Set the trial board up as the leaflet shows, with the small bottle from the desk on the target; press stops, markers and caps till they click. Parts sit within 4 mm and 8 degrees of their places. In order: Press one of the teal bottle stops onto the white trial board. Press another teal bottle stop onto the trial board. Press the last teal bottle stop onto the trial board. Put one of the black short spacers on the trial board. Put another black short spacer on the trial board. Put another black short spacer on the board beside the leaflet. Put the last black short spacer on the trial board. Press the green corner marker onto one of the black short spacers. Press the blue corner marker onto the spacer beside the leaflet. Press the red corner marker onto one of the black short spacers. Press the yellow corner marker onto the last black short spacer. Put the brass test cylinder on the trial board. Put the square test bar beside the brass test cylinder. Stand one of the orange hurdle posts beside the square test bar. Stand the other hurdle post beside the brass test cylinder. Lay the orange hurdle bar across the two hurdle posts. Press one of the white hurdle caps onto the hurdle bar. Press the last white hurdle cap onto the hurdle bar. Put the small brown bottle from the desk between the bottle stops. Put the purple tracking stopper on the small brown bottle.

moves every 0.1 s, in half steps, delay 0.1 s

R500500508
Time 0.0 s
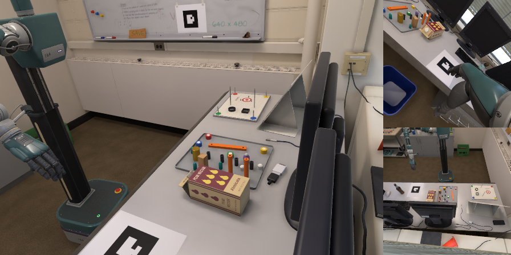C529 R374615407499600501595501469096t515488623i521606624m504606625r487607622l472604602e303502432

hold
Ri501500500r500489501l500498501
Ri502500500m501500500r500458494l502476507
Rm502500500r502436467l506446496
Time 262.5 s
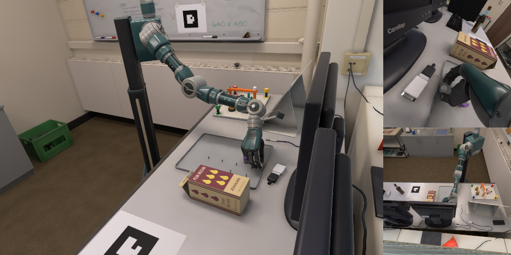C529 R555663456519597487443500418027t515525625i523567625m507568625r490540566l478539560e494602534

R498502502
hold
hold
hold
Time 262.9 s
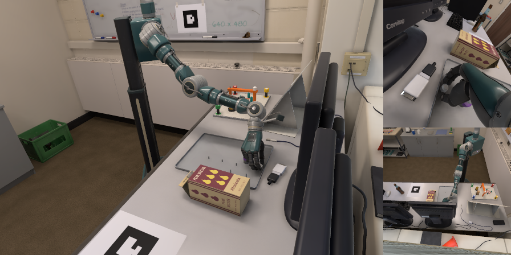C529 R556665456519597487443500418027t515525625i523567625m507568625r490540566l478539560e495602534

Rt500506500i500496500m500495500
hold
Rm500495500
Rt500505500i500496500m500494500
Rt500505500i500496500m500495500
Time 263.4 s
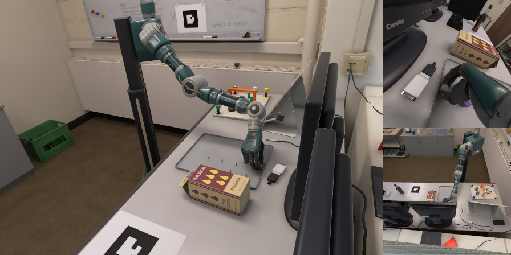C529 R556665456519597487443500418017t515531625i523563625m507563626r490540566l478539560e495602534

Rt499500500m500499500
Rt500504499i500499500m499497499
Rt500510497i500497499m499495498r500500499l501500498
Rt501517494i499495498m499492496r500500497
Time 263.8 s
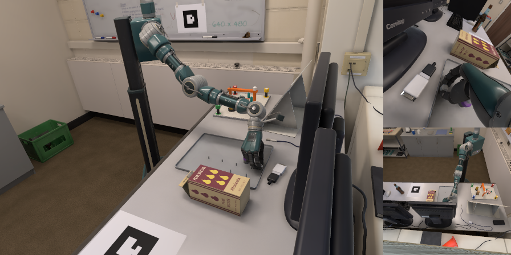C529 R556665456519597487443500418015t515531625i524561625m507561626r490540566l478539560e495602534

Rt501518494i499494498m500492496l501500497
Ri499493497m500491496r500500497l501500497
Rt501515495r500500497
Rr500500497l501500498
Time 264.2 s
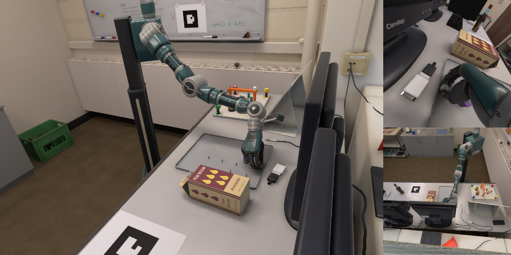C529 R556665456519597487443500418012t515534624i524561625m506560625r490540562l479539556e495602534

Ri498493498r500500497l500500498
hold
R498492504r500501497l500500498
R498470508500498500500
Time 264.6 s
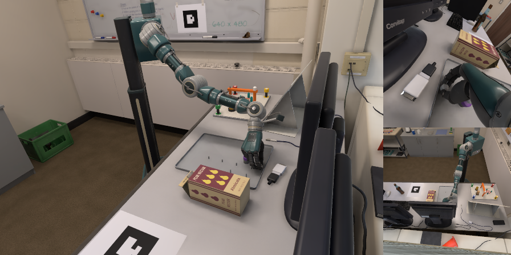C529 R556665456519597487443500418012t515534624i524561625m506560625r491540559l479539554e495602534

R499446514500492500500
R507426536500478500500r499501499l500501499
R512420564500464502500
R517426591500450502500
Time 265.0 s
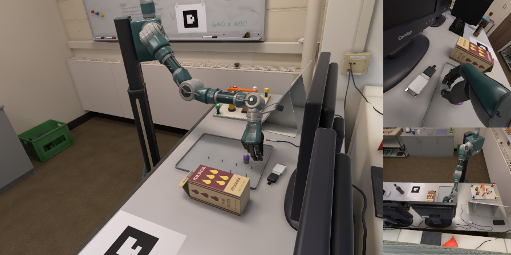C529 R557654460520597489451500413012t515534624i523561625m506560625r490541557l479540552e491606535

R518434601500442502500r500501499l500501499
R518442605500438502500e447536514
R518444607500438502500e452528506
R516446607500438500500e458520504
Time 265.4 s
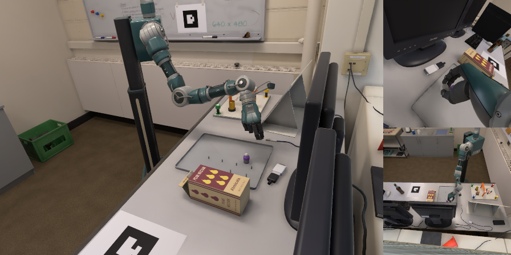C529 R560641480522598496488499401012t515534624i523561625m506560625r490542556l478541552e480616541

R516446609502438500500e466516503
R512446607502438502500
R510446606500436502500
R508444606500436500500
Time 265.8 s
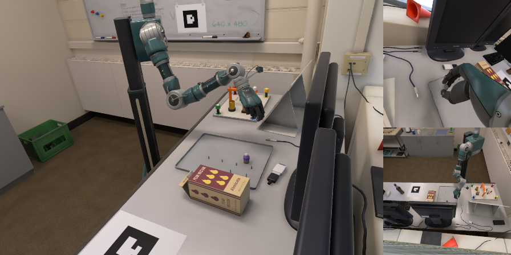C529 R562632499521598505524499403012t515534624i523561625m506560625r490542556l478541551e472620541

R506444608500438500500
R504446608502438500500
R502452606502436502500
R500462606500436500500
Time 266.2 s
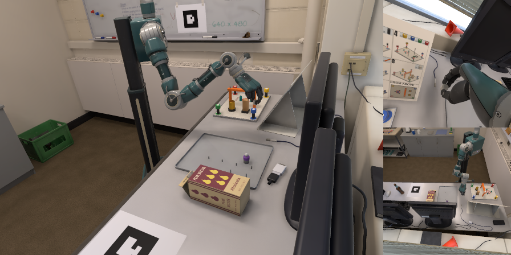C529 R563620522516598513566499425012t515534624i523561625m506560625r490542556l478541551e470620540

R498476606500438500500e496494490
R494488608500438500500
R492496608500438500500
R490500608500436500500
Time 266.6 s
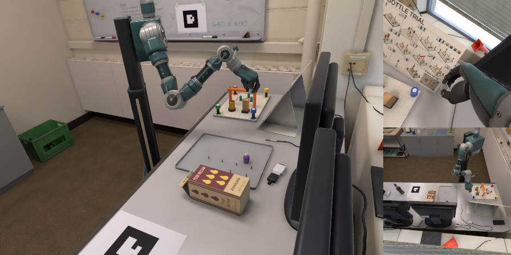C529 R562616543509598518591499460012t515534624i523561625m506560625r490542556l478541551e470619538

R490502608502438500500
R488502608502438500500
R484502609502438500500
R480502609500438498500
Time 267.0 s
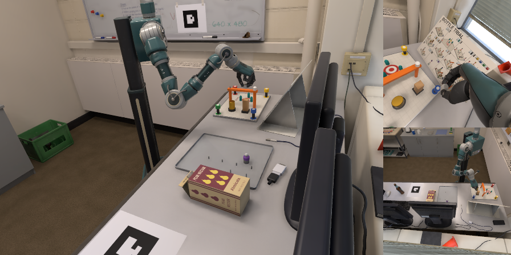C529 R559617564501598520600499501012t515534624i523561625m506560625r490542556l478541551e470619539

R478504607500438498500
R476506609500438500500
R476508609500438500500e529502523
R472512609502438500500
